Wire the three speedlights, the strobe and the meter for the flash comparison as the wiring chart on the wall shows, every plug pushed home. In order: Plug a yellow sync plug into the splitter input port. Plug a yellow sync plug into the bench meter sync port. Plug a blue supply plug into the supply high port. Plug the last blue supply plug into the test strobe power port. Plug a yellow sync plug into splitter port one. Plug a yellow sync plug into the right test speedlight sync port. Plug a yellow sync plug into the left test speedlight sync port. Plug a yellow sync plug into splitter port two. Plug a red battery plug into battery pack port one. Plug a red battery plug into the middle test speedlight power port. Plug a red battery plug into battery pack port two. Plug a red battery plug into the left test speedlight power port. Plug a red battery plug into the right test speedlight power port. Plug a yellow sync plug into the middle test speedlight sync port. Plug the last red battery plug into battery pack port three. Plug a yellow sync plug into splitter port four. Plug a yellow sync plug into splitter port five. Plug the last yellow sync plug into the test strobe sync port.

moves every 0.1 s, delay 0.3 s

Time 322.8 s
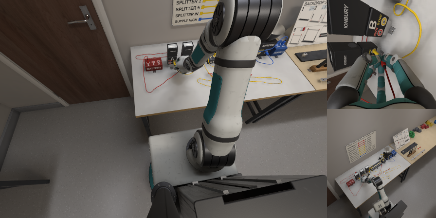C564 R530673419483570569459559430015t500490646i510499647m511515646r489514646l490499647e540542320

R515517515520495491500
R507511517513497494500
R501504512t500512493i482505488m491487491r511487491l517505489
R500501504502500499500t500523485i468510473m482475479r519475478l531509474
R500499500t500529476i459512458m477468467r525468465l540511460
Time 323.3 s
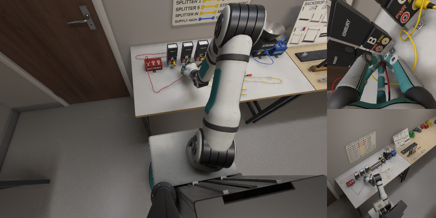C564 R539681426479541588479587454015t500490646i510499647m511515646r489514646l490499647e549557337

Rt500527478m477470469r524469467l539510461
Ri460510460l539508462
Rt500524480i461509461m476474470r525473469
Rt500494504i500496501m500506503r501505503l499496502
Rt500497504r503502503
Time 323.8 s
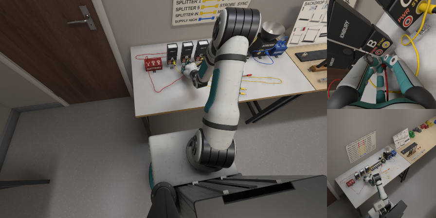C564 R540682428479539590481588457006t500496643i507502646m511509644r488509644l493501645e549560340

R499499499t500500502r501504501
Rt500505500i498498499l501498499
Rt500506500m498501500r502501499
Rt500507500
Rt500512496i487501493m492492495r508492495l513501494
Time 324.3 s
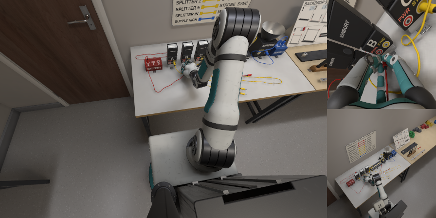C564 R539682428479539590481588457015t500492647i511499648m513515647r487514647l489499648e549560340

Rt500522484i470507479m482478483r518478482l530506479
Rt500531473i458510463m475468469r526468468l542509463
Rt500532471i456510459m474468466r527468465l543509459
Rt500531473
hold
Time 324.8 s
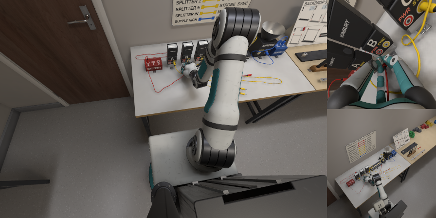C564 R539682428479539590481588457007t500497648i508502646m511512646r488511646l491501647e549560340

hold
R501498499505499501500
R502498500510498502500m475469466
R502499500512498502500
R502498500512498502500
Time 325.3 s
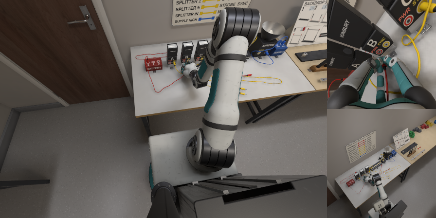C564 R539681428479538590481589458006t500498646i507503647m511512645r488510645l492501646e549560340

R501498499508499501500
hold
hold
hold
hold
